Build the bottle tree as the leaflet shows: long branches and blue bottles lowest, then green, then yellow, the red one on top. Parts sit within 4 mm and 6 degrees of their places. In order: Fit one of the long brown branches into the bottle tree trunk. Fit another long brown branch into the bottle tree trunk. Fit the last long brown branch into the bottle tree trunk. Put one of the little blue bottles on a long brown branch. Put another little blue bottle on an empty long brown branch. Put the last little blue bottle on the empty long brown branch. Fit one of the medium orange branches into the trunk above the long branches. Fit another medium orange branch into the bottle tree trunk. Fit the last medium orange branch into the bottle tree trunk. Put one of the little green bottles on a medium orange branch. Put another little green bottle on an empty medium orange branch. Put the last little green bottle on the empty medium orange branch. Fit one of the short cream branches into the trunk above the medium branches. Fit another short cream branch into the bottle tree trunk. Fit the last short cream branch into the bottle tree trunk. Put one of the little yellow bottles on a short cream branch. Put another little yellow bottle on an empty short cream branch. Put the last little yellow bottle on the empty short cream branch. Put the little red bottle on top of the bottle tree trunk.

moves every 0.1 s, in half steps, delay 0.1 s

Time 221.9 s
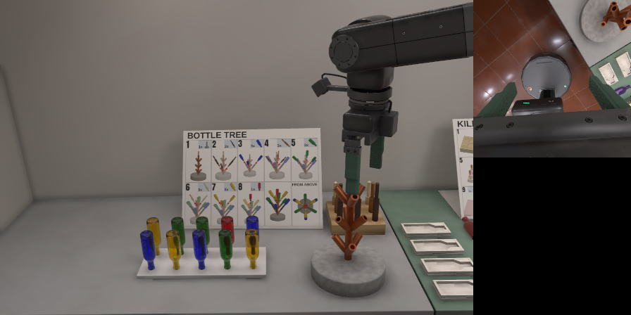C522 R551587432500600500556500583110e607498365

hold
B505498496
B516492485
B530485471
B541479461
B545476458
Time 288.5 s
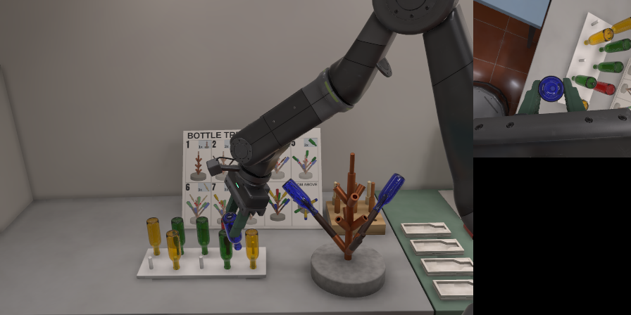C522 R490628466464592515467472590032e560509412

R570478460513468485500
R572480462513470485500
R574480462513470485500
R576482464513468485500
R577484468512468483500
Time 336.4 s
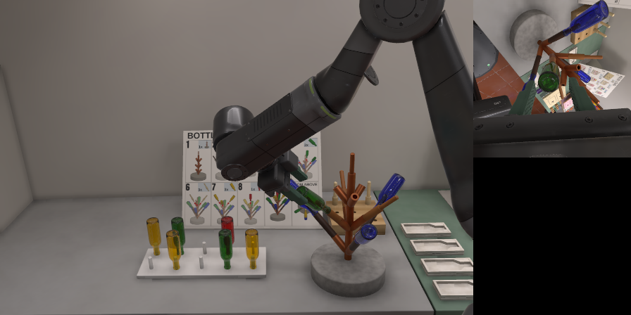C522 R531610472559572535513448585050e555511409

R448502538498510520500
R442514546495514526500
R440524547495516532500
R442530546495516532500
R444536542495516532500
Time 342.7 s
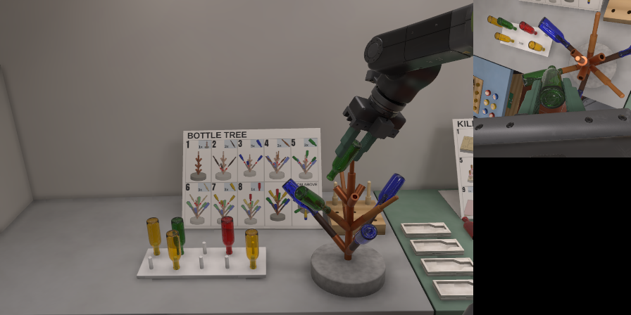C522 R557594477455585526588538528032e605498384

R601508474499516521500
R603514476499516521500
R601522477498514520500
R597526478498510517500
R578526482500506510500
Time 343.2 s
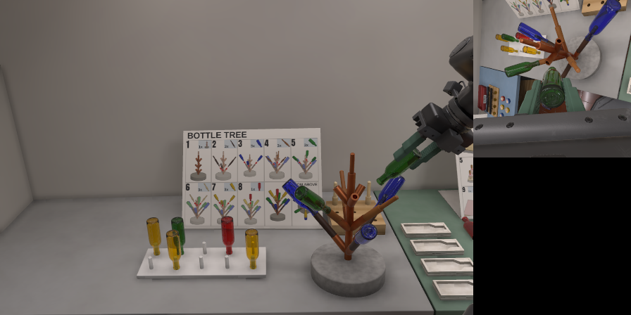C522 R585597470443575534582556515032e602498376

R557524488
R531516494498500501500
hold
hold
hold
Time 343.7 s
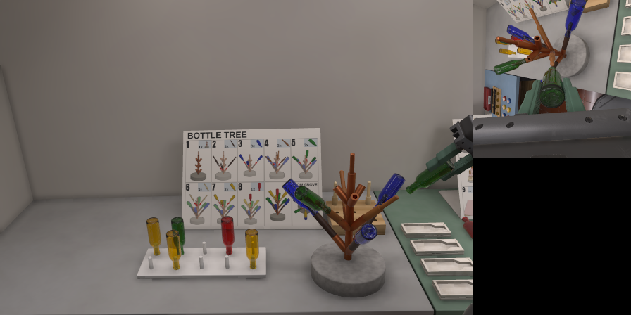C522 R598602467440571536579560513032e602498383

hold
hold
R496502501
hold
hold
hold
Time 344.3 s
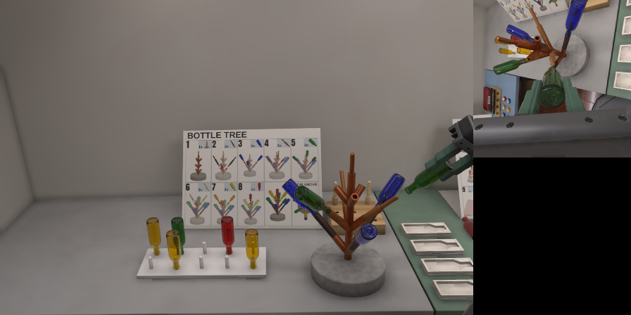C522 R597602468440572535579560513032e602498384

R493506508500500500504
R487514515
R482520516
R483520514
R485518510
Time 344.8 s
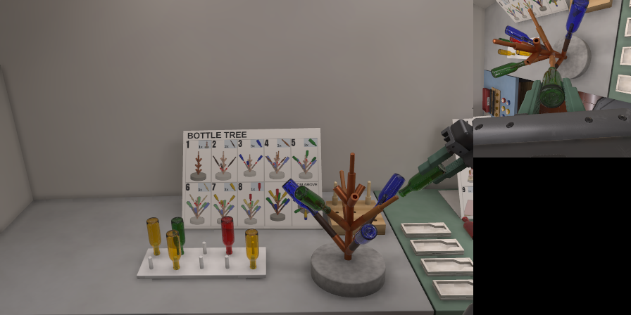C522 R595605471440572535579560513032e603497387

R487514505
R487514505
R485516507
R480522510
R479524512
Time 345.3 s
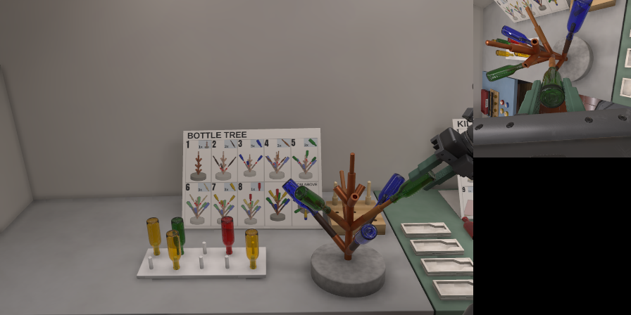C522 R591610473440572535579560513032e604498392

R477526513
R479524512
R483518508
R488512504
hold
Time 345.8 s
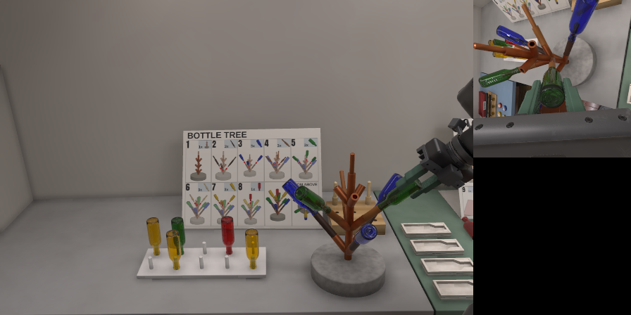C522 R586616476440571536579560513032e605498400

hold
hold
R497500500500500500500
hold
hold
hold
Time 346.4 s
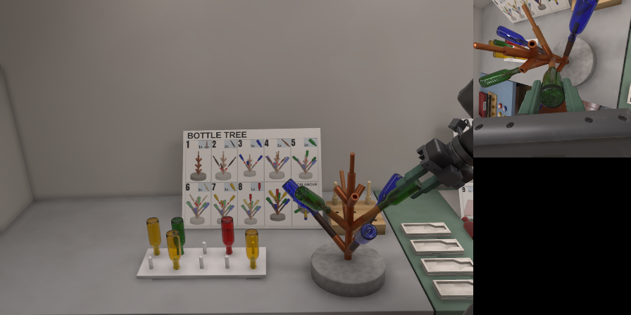C522 R586616476440571536579560513032e605498400

R499500498
hold
hold
hold
R497500500500500500518
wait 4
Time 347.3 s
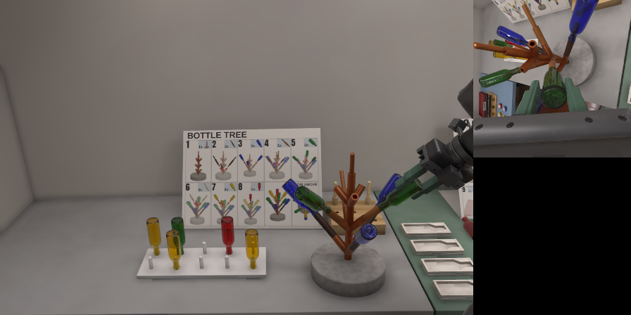C522 R586616476440571536579560513047e605498400

hold
R503496498
R515480490499500498500
R528464481
R537448473
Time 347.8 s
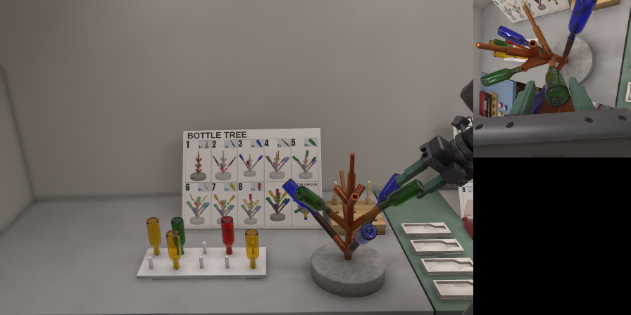C522 R588613474440572536579560512050e605498398

R532440473
R498440481
R459446494
R422458505502498496500
R400472515502498493500
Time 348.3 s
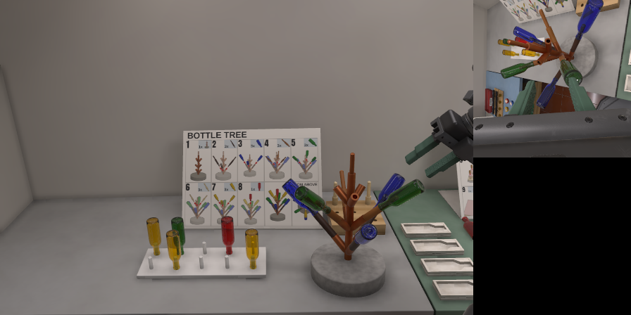C522 R589599470440572536579560512050e602498380

R389484521505498491500
R390494525506498488500
R390502528507496487500
R388508529507496487500
R390514528507498487500
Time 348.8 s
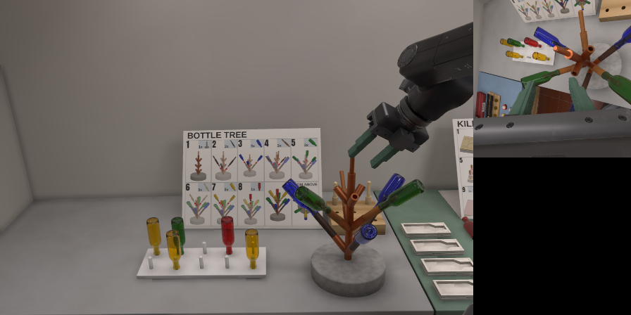C522 R558596476448576538585550517050e606498377

R391518529507498487500
R391524532507496487500
R391528532507496487500
R392532531506496485500
R394534530506496485500
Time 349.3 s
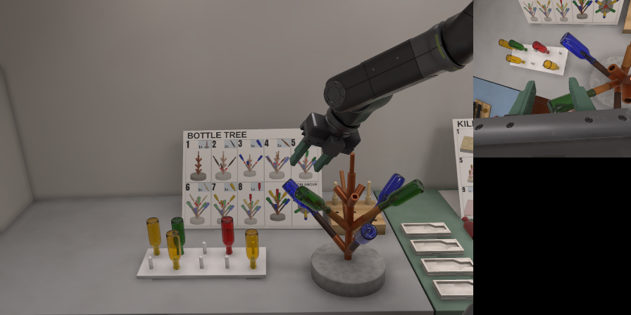C522 R532601483456580541590538522050e596498395

R398538532506496485500
R399540533507496487500
R402544534506496485500
R402546534505496486500
R405548534505496486500
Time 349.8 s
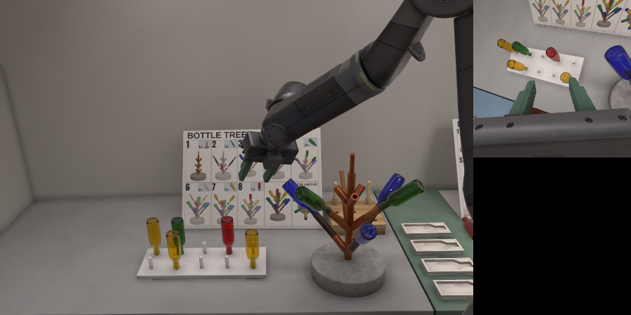C522 R502612492467584543594523527050e571505411

R406550533505494486500
R409552533505494486500
R409554533503496485500
R412556533503496485500
R415560534505496486500
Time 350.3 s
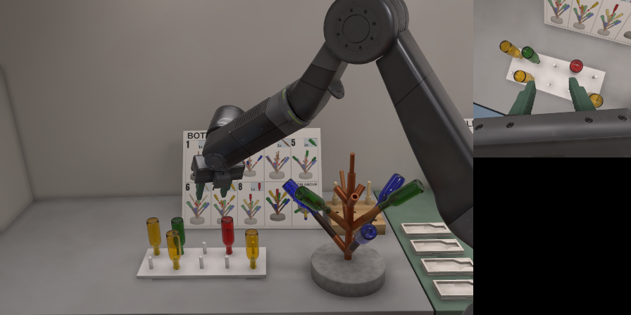C522 R476626501478587545595509531050e547520423

R419564536504496489500
R425564534501496492500
R442554530502498496500
R464540523502500499500
R486520511
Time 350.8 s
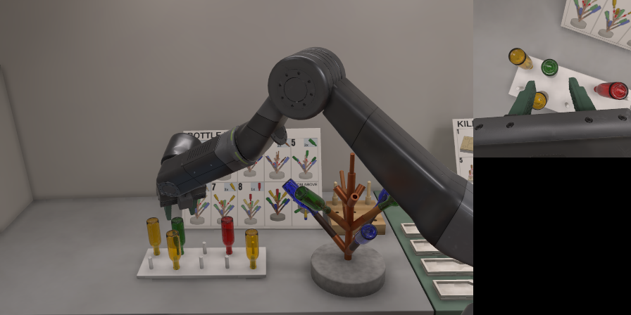C522 R457641509484587546594500534050e527542431

R498506504
hold
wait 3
R504496499
R506496498
hold
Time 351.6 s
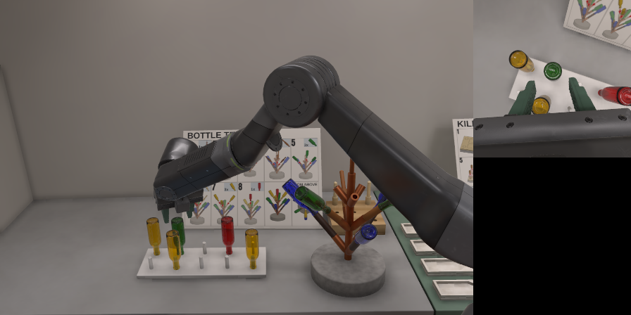C522 R455644511484587546594500534050e525546433

hold
R501500502
R499516508501498502500
R496532518
R496544524
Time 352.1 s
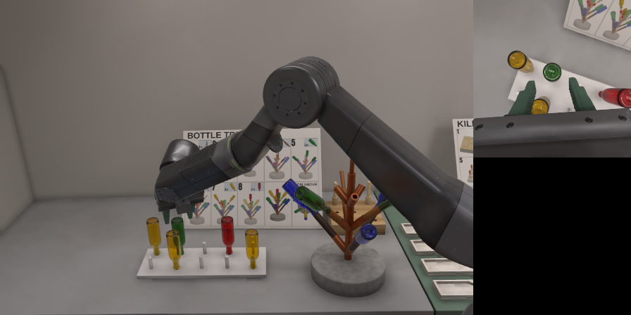C522 R455646512483587547594500534050e525546433

R493548526
R493546523
R495536519501500502500
R499520511
hold
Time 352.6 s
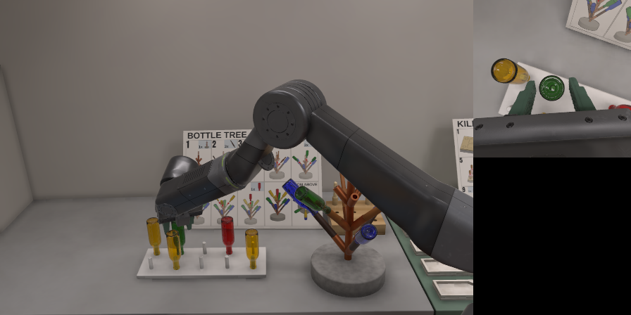C522 R453658518483587547594500534050e521557438

hold
R502496499500500500460
R502498499500500500460
R502498499500500500460
hold
hold
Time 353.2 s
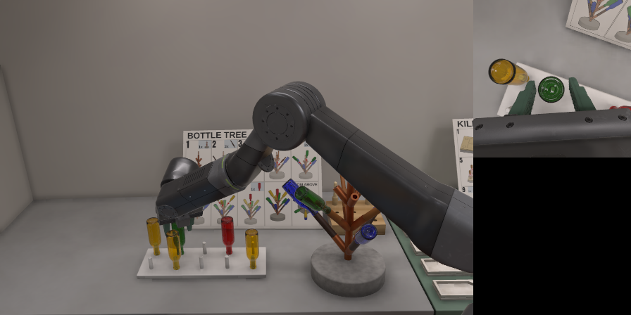C522 R453658518483587547594500534050e521558439

hold
hold
R502498499500500500468
R502494499
R502474499
R501450502
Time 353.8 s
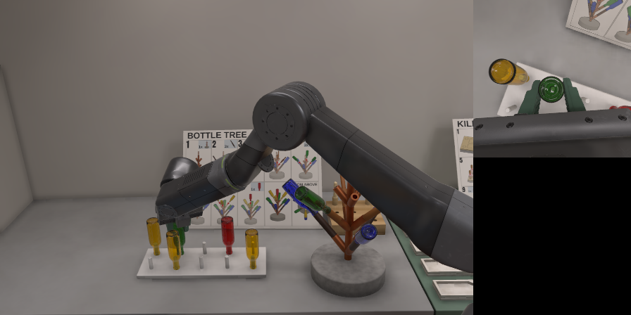C522 R453658518483587547594500534032e521558439

R503438500
R502442499
R502462499
hold
hold
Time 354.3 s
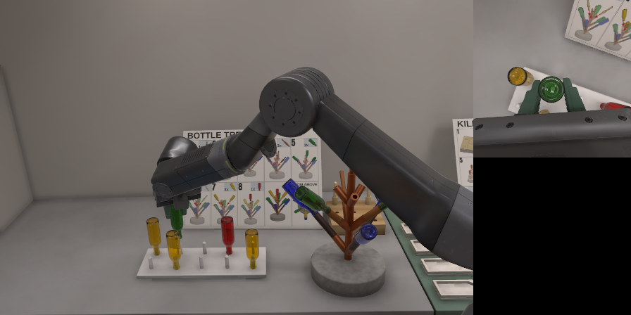C522 R453645518483587547594500534032e523551437

hold
R517486512
R537474527498500501500
R564466539494502502500
R583464544488502501500
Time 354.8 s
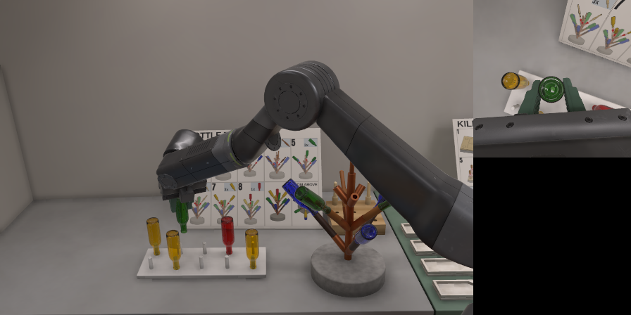C522 R458642522482587546594501534032e526549438

R596462542483502501500
R600462534477504500500
R599460526474504500500
R601460522474504500500
R603460518474504500500
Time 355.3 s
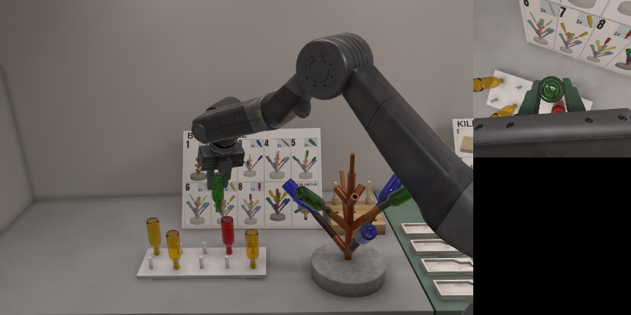C522 R483632532483594530595508531032e540539445

R604460516474504500500
R603460511474504500500
R603458508475504497500
R605458504475504497500
R604458503475504497500
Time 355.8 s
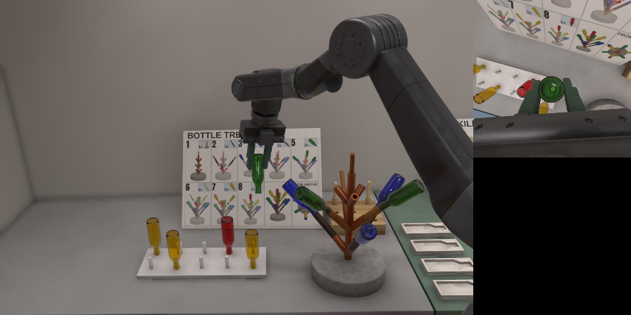C522 R508623536484598510596513526032e556533452

R605458501475506497500
R606458499475506497500
R606458496475504497500
R605456491476504496500
R604458490479504496500
